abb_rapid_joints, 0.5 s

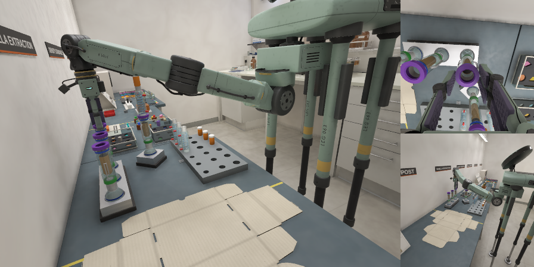R joints -10 109 84 54 77 106 -52, 825 -204 1009, 0 0 -100, 8 -100 0, 42. Torso joints 608. Base. Camera 758 586 1200, -34 -87 -36, -91 40 -8
MoveAbsJ [-10.1,109.4,84.2,54.4,77.3,105.8,-51.7], vmax, fine, tool0;
g_MoveTo 42.1;
Set_torso [607.7];
Set_base [0.0,0.0,0.0];

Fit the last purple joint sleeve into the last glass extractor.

MoveAbsJ [-10.2,109.2,84.3,54.9,77.3,105.6,-51.9], vmax, fine, tool0;
g_MoveTo 55.2;
Set_base [0.1,0.0,0.0];
